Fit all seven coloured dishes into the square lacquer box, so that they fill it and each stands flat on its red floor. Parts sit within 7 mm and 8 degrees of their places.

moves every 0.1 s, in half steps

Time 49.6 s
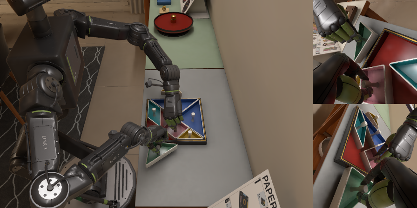C545 R494714409528596490531501595004t515532624i516558626m507544567r490540559l479539553e428657333 L513717440531595491524501597004t515467624i516440626m507455563r490457556l478458551e472662532

R496440502
R498446502m500500497r500501498l500501499 L498498502
R498468502
hold
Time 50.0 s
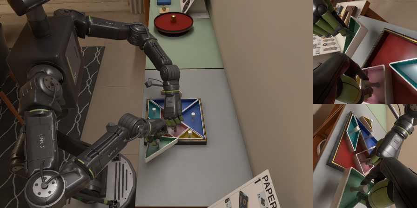C545 R493706409528596490531501595004t515532624i516558626m507544564r490541557l478540552e428653332 L513717440531595491524501597004t515467624i516440626m507455563r490457556l478458551e472662532

Rt501509498m500501499r500501499l500501499
hold
R498496502 Lt500494499i501507498
Lt500498499i500502499
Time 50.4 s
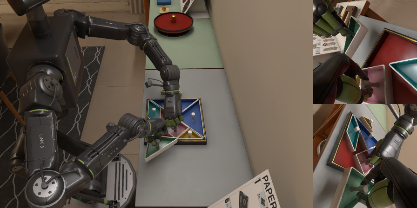C545 R493706409528596490531501595004t515532624i516558626m507545563r490542556l478541551e428653332 L513717440531595491524501597004t515467625i516440626m507455563r490457556l478458551e472662532

Lt500501500i500499500
L498496502t500503500i499497500
L498494502t500505500i499495500
R498494506500496500500 L498484502t500508500i499492500m500501505r500502504l501502502
R497492510500490500500 L498468504t500506500i500494500m500501504l500501503
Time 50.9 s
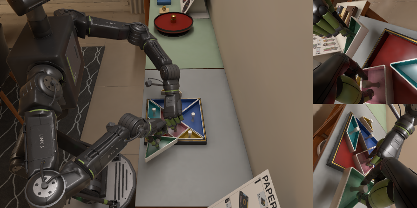C545 R493706409528596490530501595004t515532624i516558626m507545563r490542556l478541551e429653332 L513716440531595491524501597012t515472624i515435626m507456564r490457556l478459551e472662532

R497488514500480500500 L497446514500494500500t500503500m499501508r500502507l501502506
R495488518498472500500 L496434530500486500500r500500504l500500504
R495488522500468500500 L496452562500476500500m500499504r500500502l500500502e492462560
R495490522500464500500 L494480590500468500500m500500502r500500502l500500502
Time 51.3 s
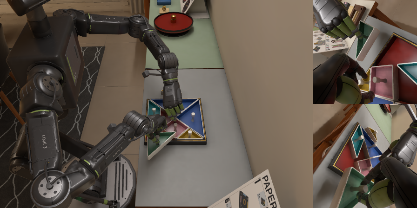C545 R493704412529596496512501599004t515532624i516558626m507545563r490542556l478541551e431655333 L513705446531595494514501599017t515475624i515431626m506457571r490459562l478460557e472655541

R495492520500464500500 L494496598500466498500m500500502
R495492518500464500500 L494498592500464498500m500500502r500500502
R497494516500462500500 L495500586502464500500m500500502r500500502l500500501
R497496516500462500500 L495500582502464500500
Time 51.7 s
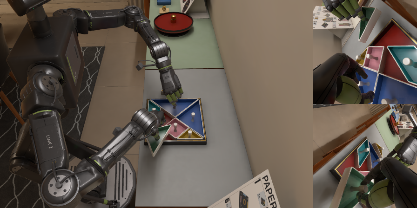C545 R492703416529596504484501599004t515532624i516558626m507545563r490542556l478541551e436659336 L512705467533594503487501599017t515475624i515431626m506457573r490459565l478460558e464653557

R497496516500464500500e529512518 L495498582500462500500r500501501
R495498516500464500500 L495498586500462500500r500501501l501501501
R497498516498464500500 L496500592502464500500
R497498516498464500500 L496506594502466500500
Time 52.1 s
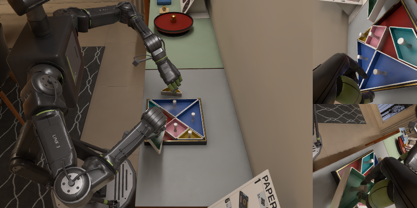C545 R492703420526596512457500590004t515532624i516558626m507545563r490542556l478541551e442662340 L512705486530594513460501592017t515475624i515431626m506457574r490460566l479461560e455653570

R497496516500464500500 L497514584502472500500
R497498516500462500500 L496520568500478500500
R497498516500462500500 L495518546500486500500e475502520
R497498516498464502500 L496510528e487494511
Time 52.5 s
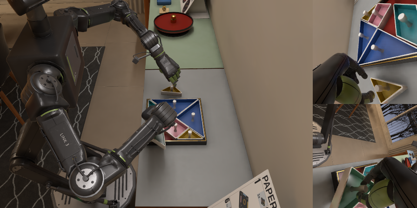C545 R492703423521596520433500575004t515532624i516558626m507545563r490542556l478541551e450665346 L511709501528594518445500584017t515475624i515431626m506457574r490460566l479461560e446654577

R497496516498464500500 L499504512502498500500
R497496516500464500500
R495498516500464500500
R495498518500464500500
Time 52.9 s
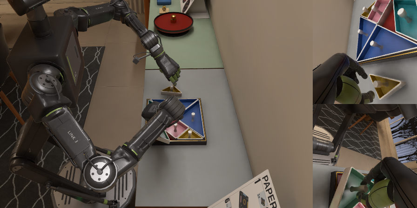C545 R491703427515596524416499554004t515532624i516558626m507545563r490542556l478541551e457667353 L511710503527594519445500583017t515475624i515431626m506457574r490460566l479461560e446653578

R497498520500464500500
R497500522498464500500
R497504520498466500500
R497508520500470500500
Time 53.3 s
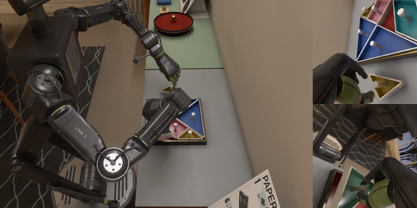C545 R491704431507596527404499529004t515532624i516558626m507545563r490542556l478541551e464669361 L511710503527594519445500583017t515475624i515431626m506457574r490460566l479461560e446653578

R497520518500480500500
R497530516500490500500
R495526510
R496518504
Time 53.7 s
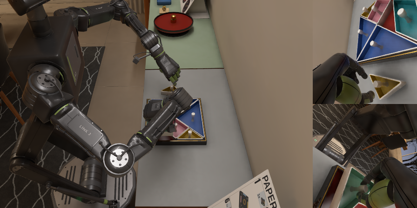C545 R491709434504596528402498519004t515532624i516558626m507545563r490542556l478541551e466671366 L511710503527594519445500583017t515475624i515431626m506457574r490460566l479461560e446653578

R498508500500500498500e502496498
hold
hold
hold
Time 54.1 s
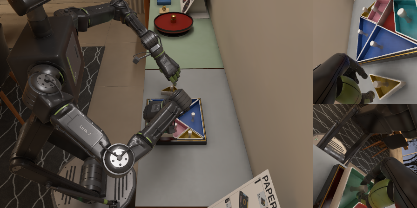C545 R491711434505596528402499519004t515532624i516558626m507545563r490542556l478541551e466671365 L511710503527594519445500583017t515475624i515431626m506457574r490460566l479461560e446653578

hold
hold
R498496498
R498496496 L498500498
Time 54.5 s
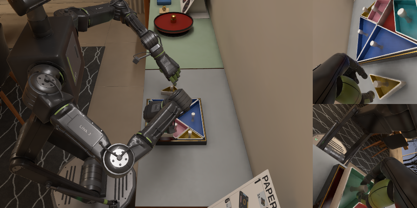C545 R491711434505596528402499519004t515532624i516558626m507545563r490542556l478541551e466671365 L511710503527594519445500583017t515475624i515431626m506457574r490460566l479461560e446653578

hold
hold
hold
R498500498 L496506498
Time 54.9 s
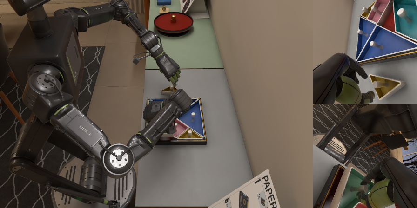C545 R491710434505596528402499519004t515532624i516558626m507545563r490542556l478541551e466671365 L511710502527594519445500583017t515475624i515431626m506457574r490460566l479461560e446654577

R498502498 L496516498498500500500t500495500i500506500
R500504498502498498500 L496528498
R500504498 L496534498t500495500i500506500
R498506498 L496530498t500495500i500506500
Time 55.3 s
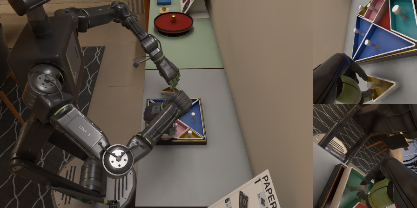C545 R491712434505595529402500518004t515532624i516558626m507545563r490542556l478541551e465671365 L511716502527595518445500583009t515471624i515436626m506457574r490460566l479461560e446657577

R498510498 L498520500t500496500i500506500
R498514500 L498510500t500496500i501507500
R498516500 Lt500499499i500503499
R498516500 Lt501494498i501506497m500500499r500500499l500500499
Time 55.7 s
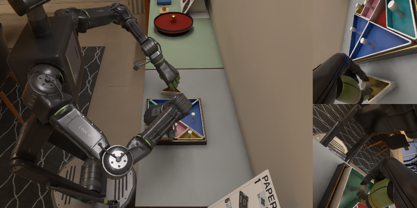C545 R491715433505595529402500518004t515532624i516558626m507545563r490542556l478541551e465673365 L511719502528594518445500583005t515468625i515441626m506457574r490460566l479461560e445658576

R498514500 Lt502490497i502510496m500500497r500500497l500500497
R498510500 Li501509497l501500497
R498508500 Lt501491498m500500497r500500497
R498506500 Lm500500497r500500497l501499497
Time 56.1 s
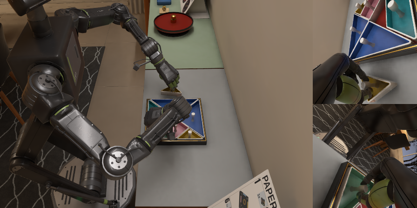C545 R491718433505595529402500518004t515532624i516558626m507545563r490542556l478541551e464674365 L511719502527594518445500583004t515468624i516441625m506457571r490460563l479461557e445658576

R498504500 L498496500m500500497r500500497
L498488500
L498476500m500500497r500500497l500500498
L500458500
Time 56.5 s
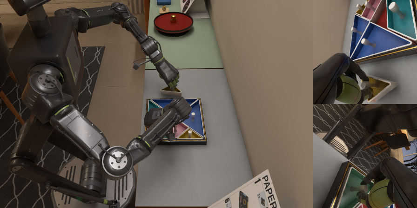C545 R491719434505595529402500518004t515532624i516558626m507545563r490542556l478541551e464674365 L511718502527595518445500583004t515467624i516441625m507456568r490460561l479460554e445657577

L500444500
L498440500m500500497r500499498l500499498
L498448500
L498468500
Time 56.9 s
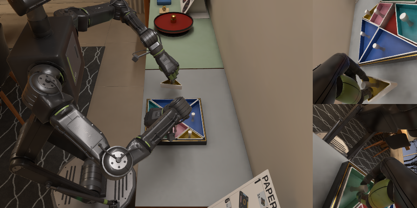C545 R491719433505595529402500518004t515532624i516558626m507545563r490542556l478541551e464674365 L511707502527594518445500583004t515467624i516441625m507456565r491460558l479460552e446652578

Lm500499498r499499499l500499499
hold
hold
Rt501505499i501496499 L497492492500504500500r500498499
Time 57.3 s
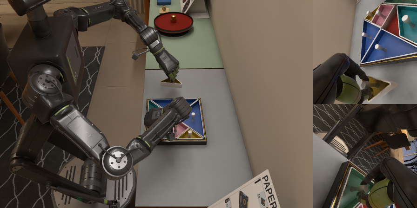C545 R491719433505595529402500518004t515532624i516558626m507545563r490542556l478541551e464674365 L511704502527595518445500583004t515467624i516441625m507455563r490459557l478459551e446652578

Rt499500500i500499500 L495488482500510500500
R498496498t500498500i500502500 L494484470500518498500
R498494498t500496500i499504500 L492484461500526500500e519482489
R498486500t500492499i499511499m500500502r500499502l500499501 L490488459500532500500e521484485
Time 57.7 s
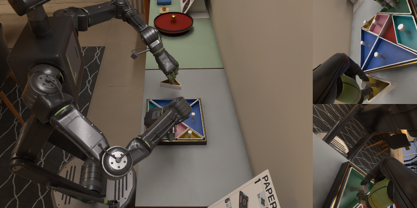C545 R491718433505595529402500518008t515529624i516560626m507545563r490542556l478541551e464674365 L510702496530594514456500590004t515467624i516441625m507455563r490457556l478459551e448650576

R496474500t500493500m500497504r500497503l501497503 L490492459500536500500
R494452500498502498500t500497500i500506500m500499507r500499506l501498505 L488498461500536500500
R488434501496502494500t500497500i500505500m499500506r500499504 L490496461500536500500
R464430504493502488500t500486500i500516500m499501506r500500503l500500502 L492496465500536500500
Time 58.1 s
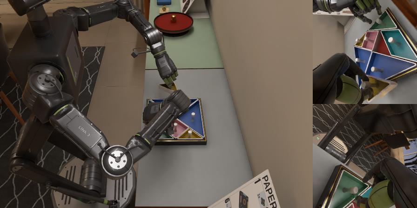C545 R490711433507596528402501519018t515523624i515569625m507543568r490540561l479539555e465670364 L509701488532594507478500598004t515467624i516441625m507455563r490457556l478459551e453649573

R441438506487502481500t500480500i500521500m500500502r500500502l500500502 L490498465500536500500
R427444508485504479500m500500502r500500502 L490498467500536500500
R423450507487504479500m500500502r500500502 L492498467500536502500
R432460506489502483500r500500502l500500502 L492498467500536502500
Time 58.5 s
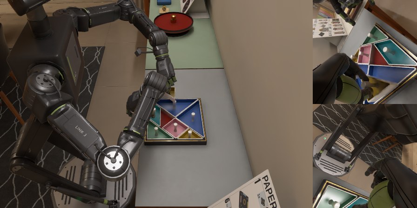C545 R477697434523596518404519521048t515504624i515590625m506543573r490540564l479539557e464666359 L507701479532595498509500600004t515467624i516441625m507455563r490457556l478459551e457650568

R444468505493502488500r500500502 L492498467500536500500
R462476504496502494500 L494496468500536500500
R476486501498500498500 L494496468500536500500
R488494499 L492498465500536500500e526504462
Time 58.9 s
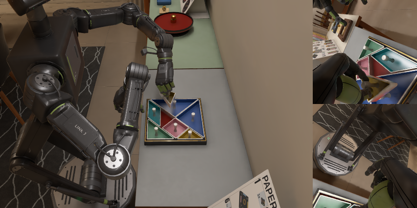C545 R469692435530594514406527521049t515503624i515591625m506543574r490540565l478539559e465663359 L506701473531595490532500595004t515467624i516441625m507455563r490457556l478459551e462652561

L492498463500536500500
L492498459500536500500
R498498502 L491498457500536500500
L491502457500534500500
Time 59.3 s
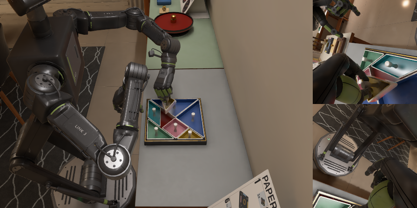C545 R468692435530595514406526520049t515503624i515591625m506543574r490540566l478539559e465663360 L504701464527595482556500583004t515467624i516441625m507455563r490457556l478459551e468653551

L491508457500530500500
L492520465500518500500
L493532478500508498500
L495530490
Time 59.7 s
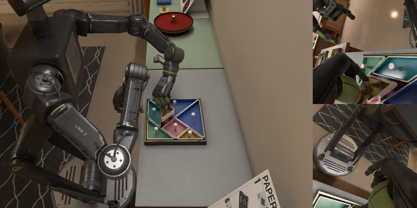C545 R468692435529595514406526520049t515503624i515591625m506543574r490540566l478539559e465663360 L503705455523595478570500571004t515467624i516441625m507455563r490457556l478459551e471657542

L496518498e502504492
L498506502500500500500
hold
Lt502491498
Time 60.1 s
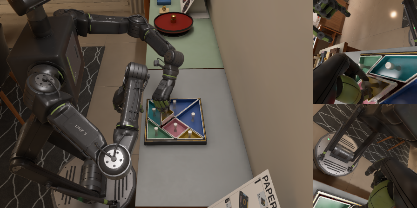C545 R468692435529595514406526520049t515503624i515591625m506543574r490540566l478539559e465663360 L503709455523595478571499570004t515467624i516441625m507455563r490457556l478459551e471657542

hold
hold
hold
R498496502
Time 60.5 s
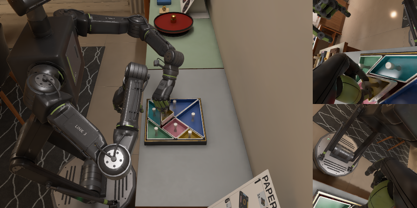C545 R468692435529595514406526520049t515503624i515591625m506543574r490540566l478539559e465663360 L503709454523595478571499570004t516467625i516441625m507455563r490457556l478459551e471657542

R498496504 L498496504
hold
hold
hold
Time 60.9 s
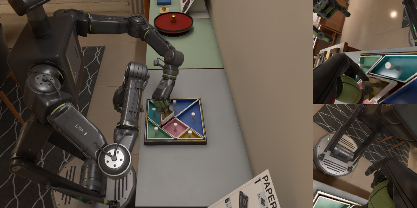C545 R468692435529595514406526520049t515503624i515591625m506543574r490540566l478539559e466663360 L503709455523595478571499570004t516467625i516441625m507455563r490457556l478459551e470657542

L498500500502504498500
L498502500502506498500
L498504502502506498500
L498506504
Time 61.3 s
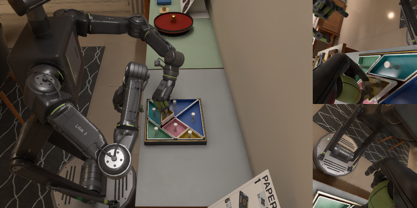C545 R468692435529595514406526520049t515503624i515591625m506543574r490540566l478539559e466663360 L503709455523595478573498568004t516467625i516441625m507455563r490457556l478459551e471657541

L498508502
L498510502
L498512502
L498514502
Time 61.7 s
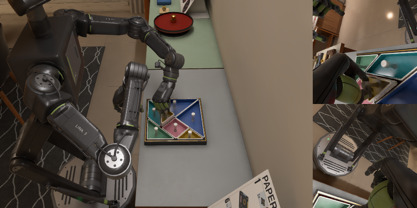C545 R468692435529595514406526520049t515503624i515591625m506543574r490540566l478539559e466663360 L503712455523595478573497568004t516467625i516441625m507455563r490457556l478459551e471659541

L496516500
L496516500
L498512502
L498508502
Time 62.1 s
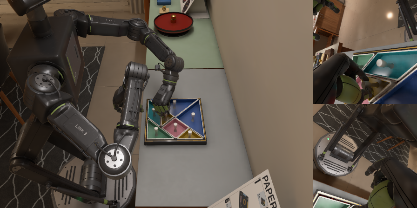C545 R468692435529595514406526520049t515503624i515591625m506543574r490540566l478539559e466663360 L503716455523595478573497568004t516467625i516441625m507455563r490457556l478459551e470661540

L498506502
hold
L498500500
hold
